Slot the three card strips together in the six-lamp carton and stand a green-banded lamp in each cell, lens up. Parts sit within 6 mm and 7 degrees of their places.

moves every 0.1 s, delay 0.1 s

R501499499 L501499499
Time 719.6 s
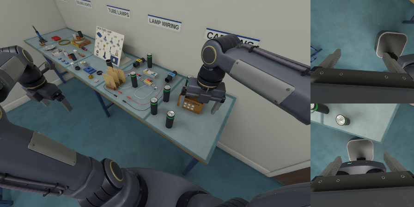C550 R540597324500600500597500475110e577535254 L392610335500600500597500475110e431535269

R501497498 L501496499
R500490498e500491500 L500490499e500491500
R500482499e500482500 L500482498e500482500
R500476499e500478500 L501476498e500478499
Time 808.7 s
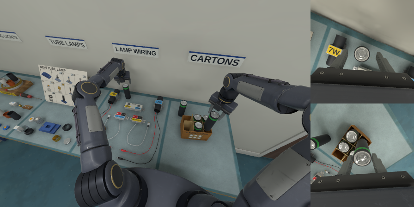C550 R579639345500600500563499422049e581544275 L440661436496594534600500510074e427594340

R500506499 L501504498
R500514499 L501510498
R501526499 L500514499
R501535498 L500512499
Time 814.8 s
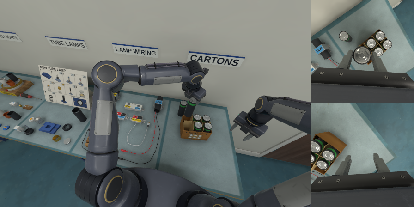C550 R605647321500600500563500423058e588541260 L552628363526594522563500422049e461566333

hold
hold
L498500499
R498499500
L498499500
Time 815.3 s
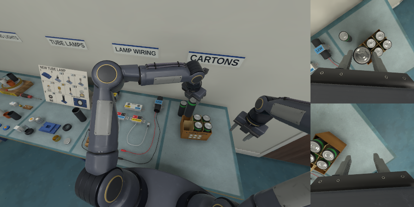C550 R605647321500600500563500423058e588541260 L552628363526594522563500423049e460566333

R499499499
hold
hold
R499499499 L500505498
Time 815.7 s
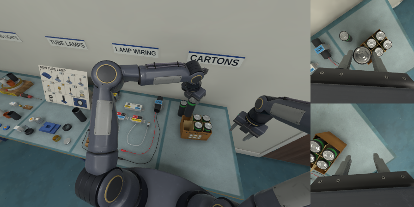C550 R605647321500600500563500423058e588541260 L552628364526594522563500423049e460566333

L500512497
L501517496
L502517496
L502518495
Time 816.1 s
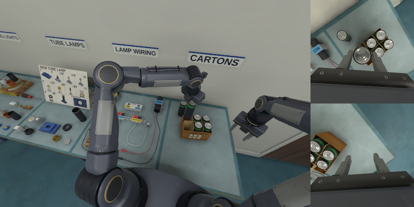C550 R605647321500600500563500423058e588541260 L553635362526594522563500423049e462568334

L502520495e503509506
L500526496e503513508
L499532499
L498539500
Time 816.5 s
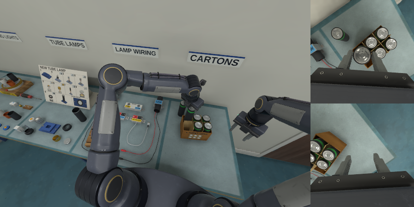C550 R605647321500600500563500423058e588541260 L554647361526594522563500423049e463572337

L498541501
L498535500
L498527499
L498516500e501511505
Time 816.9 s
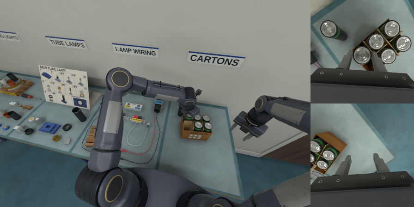C550 R605647321500600500563500423058e588541260 L553662362526594522563500423049e465577339

L498510500
L499504499
hold
L499499499
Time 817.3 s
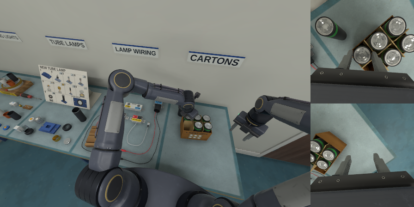C550 R604647321500600500563500423058e588541260 L553666362526594522563500423049e466580340

hold
hold
hold
L499499499500500500510
L499499499500500500509
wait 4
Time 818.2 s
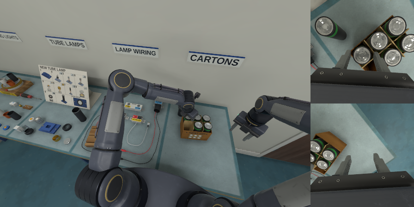C550 R605647321500600500563500423058e588541260 L553666362526594522563500423058e466580340

L499495499
L499487499
L499479504500499500516
L498472513498497502500
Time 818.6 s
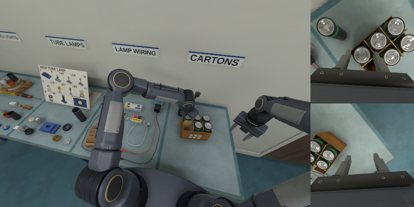C550 R605647321500600500563500423058e588541260 L553662362526594521563500423058e465578339

L496477526496493504500
L494490539494490506500
L494503547493488507500e521525508
L494511547493488506500e527532509
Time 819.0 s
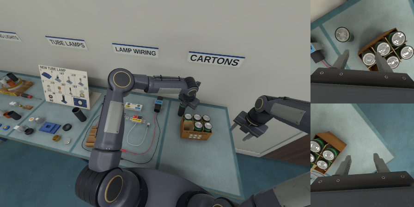C550 R605647321500600500563500423058e588541260 L551655376517597517572500430074e470582341

L494514539495490505500
L496512525497493504500
L497508513499496502500
L499503504
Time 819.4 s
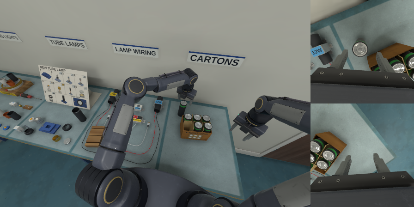C550 R604647321500600500563500423058e588541260 L550661389509599511580500440074e478591342

hold
L499499499500500500500
hold
hold
L499505500
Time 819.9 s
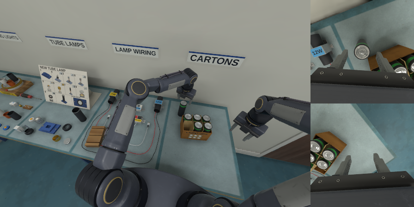C550 R604647321500600500563500423058e588541260 L550662391508599511581500441074e479592342

L499511500
L499513499
L499512498
L499507499
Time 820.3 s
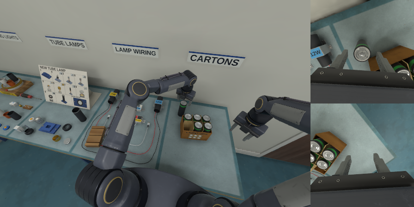C550 R604647321500600500563500423058e588541260 L550666391508599511581500441074e479594343

hold
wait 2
L499499499500500500493
hold
hold
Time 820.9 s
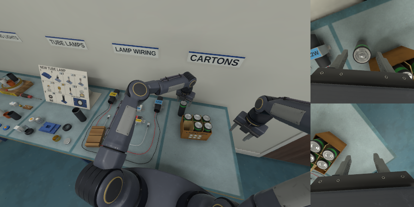C550 R604647321500600500563500423058e588541260 L550668391508599511581500441074e479595343

hold
L499499499500500500493
hold
L499499499500500500493
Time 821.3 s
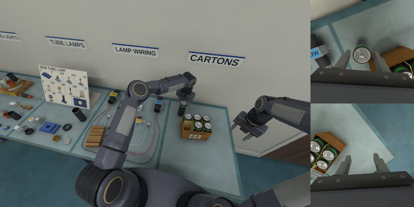C550 R604647321500600500563500423058e588541260 L550668391508599511581500441060e480595343

hold
L499499499500500499493
hold
L499499499500500500493
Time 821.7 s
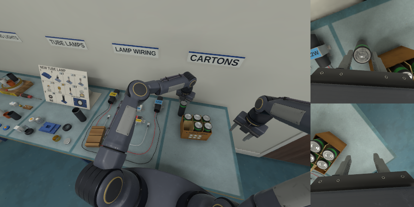C550 R604647321500600500563500423058e588541260 L550668391508599511581500441048e479595343

hold
L499494499
L499486500500500500504
L499473500
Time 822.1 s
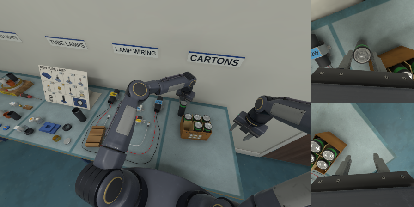C550 R604647321500600500563500423058e588541260 L550666391508599511581500441048e480594342

L499458499
L499448499e502482493
L499445498e503483492
L499448492500501500500
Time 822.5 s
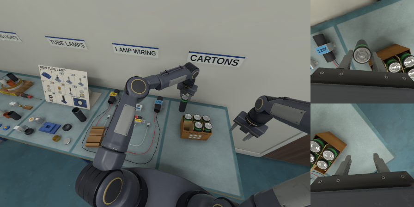C550 R604647321500600500563500423058e588541260 L550648391508599511581500441048e480586340

L499450482500503500500
L499460469501505500500
L499475457500507500500
L498487448500508500500e477479494
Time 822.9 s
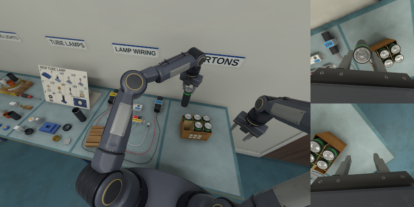C550 R604647321500600500563500423058e588541260 L550630384509599511578500438048e477577336

L499495445500509500500
L499499446499509500500
L499500446499509500500
L499501453499507500500
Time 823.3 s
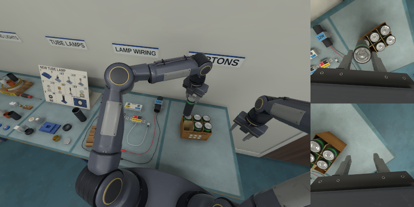C550 R605647321500600500563500423058e588541260 L550627358510599510568500427048e467566332

L499504468499505500500e495497498
L499505483
L499503494500501500500
hold
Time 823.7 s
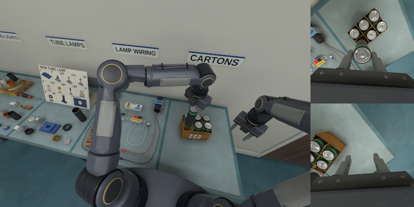C550 R605647321500600500563500423058e588541260 L550629346511599509563500423048e466564331

hold
L500505500500500499500
L501511501
L502516502
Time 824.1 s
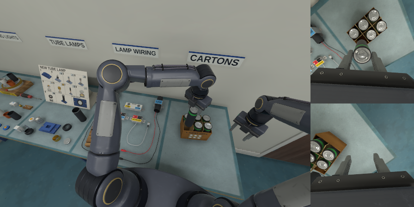C550 R605647321500600500563500423058e588541260 L550631347511599509563500422048e466565332

L502518502
L503518501
L502520501
L501526500e504514509
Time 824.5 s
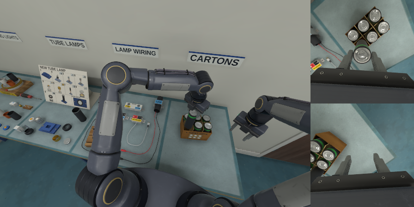C550 R605647321500600500563500423058e588541260 L551638348511599509563500422048e468568333

L499534500
L498540499
L497541498
L497534498
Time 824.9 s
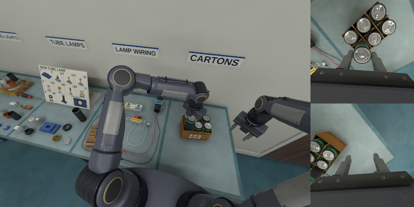C550 R605647321500600500563500423058e588541260 L552653348511599509563500422048e470574337

L498524498
L498517498
L499511499e501509504
L499504500
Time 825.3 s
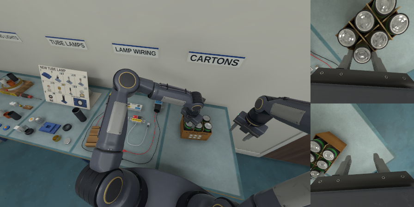C550 R604647321500600500563500423058e588541260 L551666347511599509563500422048e472579339

L499500500
hold
hold
L499499499500500500510
hold
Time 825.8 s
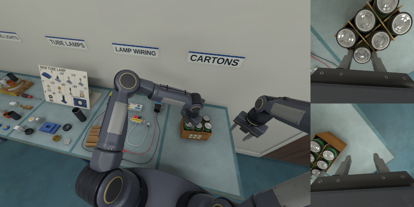C550 R604647321500600500563500423058e588541260 L551666348511599509563500422048e472580339

hold
hold
L499495499
L499487500
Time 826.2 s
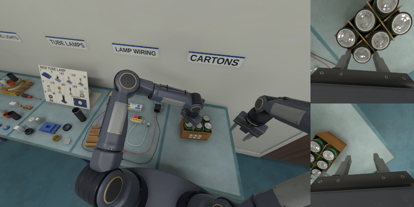C550 R605647321500600500563500423058e588541260 L551666347511599509563500422058e472579339

L499474500
L497460500
L487461504
L470472512e469488497
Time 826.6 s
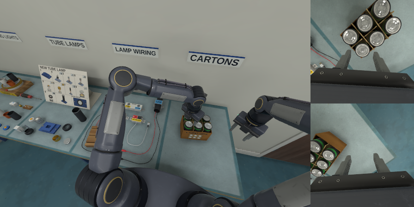C550 R604647321500600500563500423058e588541260 L551653348512599509563500422058e470574337

L457485518e459493499
L452492520e457494497
L452496520e459494495
L453497519e462496493
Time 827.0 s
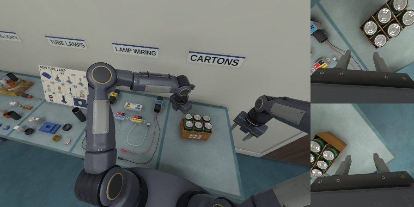C550 R605647321500600500563500423058e588541260 L530647357512599509563499422058e450569335

L460497517e468497493
L472498512e479499495
L484499506e489499497
Le495500499
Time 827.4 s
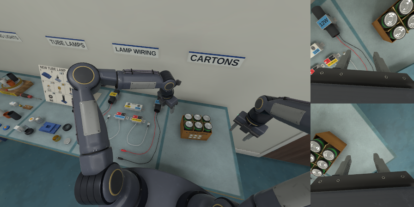C550 R605647321500600500563500423058e589541260 L517647363512599509563499422058e439568332

L498499499
hold
hold
hold
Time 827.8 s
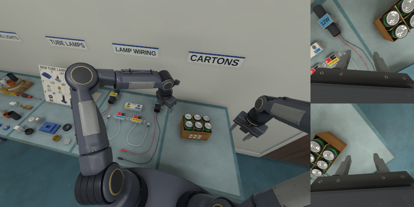C550 R605647321500600500563500423058e588541260 L517647363511599509563500422058e439568332

hold
hold
hold
hold
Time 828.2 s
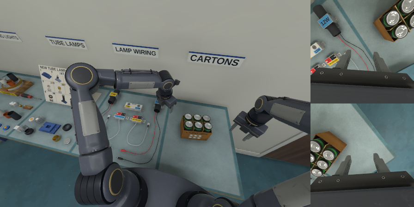C550 R605647321500600500563500423058e588541260 L517647363511599509563500422058e439568332

done
